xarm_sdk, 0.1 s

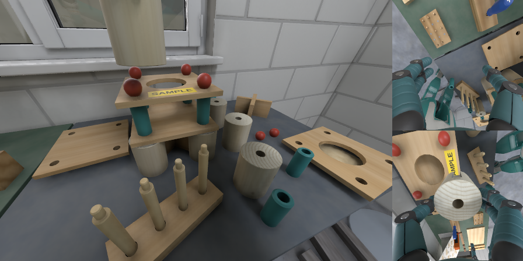R 414 -186 363, -1 6 -100, -84 54 4, 73, tips 0 -46 145, 12 44 146, -12 45 147. L 511 182 296, 1 0 -100, 58 -81 1, 96, tips 0 57 146, 12 -56 147, -12 -55 147. Base. Head -46 34. Camera 170 -63 301, 58 -59 -57, -72 -70 0
right.set_servo_cartesian([413.9, -185.6, 362.8, 177.5, 2.3, -123.0])
right.set_gripper_position(494)
right.move_thumb(0.0, -45.8, 145.5)
right.move_index(11.5, 44.4, 146.4)
right.move_middle(-11.5, 44.9, 146.6)
left.set_servo_cartesian([511.5, 181.6, 296.0, 179.6, -0.1, 35.6])
left.set_gripper_position(645)
left.move_thumb(0.0, 57.1, 145.7)
left.move_index(11.5, -55.9, 146.7)
left.move_middle(-11.5, -55.5, 146.9)
base.move(0.0, 0.0, 0.0)
head.move(-45.7, 34.4)

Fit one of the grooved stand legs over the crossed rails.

right.set_servo_cartesian([421.6, -243.9, 363.3, 176.7, 2.0, -130.3])
right.set_gripper_position(393)
right.move_thumb(0.0, -3.0, 132.9)
right.move_index(11.5, 9.2, 138.5)
right.move_middle(-11.5, 9.6, 138.7)
left.set_servo_cartesian([511.3, 181.8, 296.4, 179.6, -0.2, 35.6])
left.move_thumb(0.0, 57.3, 145.7)
left.move_index(11.5, -56.2, 146.7)
left.move_middle(-11.5, -56.2, 146.8)
base.move(0.1, -0.2, 0.0)
